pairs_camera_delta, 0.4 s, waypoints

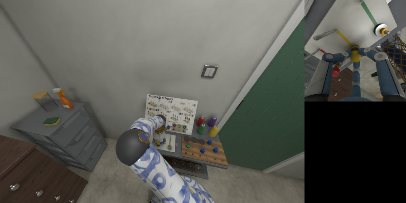R 45 307 762, 0 77 64, 10 64 -77, 21, tips 0 -17 146, 19 5 146, -14 12 146. Base. Camera 785, 0 -76 -65

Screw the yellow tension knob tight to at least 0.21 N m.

position x=+1 y=-1 z=+0 rotation rx=+0.0 ry=+6.5 rz=+5.0 grip=-15 thumb thumb_x=+0 thumb_y=+20 thumb_z=-11 index index_x=-29 index_y=-2 index_z=-14 middle middle_x=+17 middle_y=-29 middle_z=-18 | base forward=+0 left=+0 turn_left=+0.0
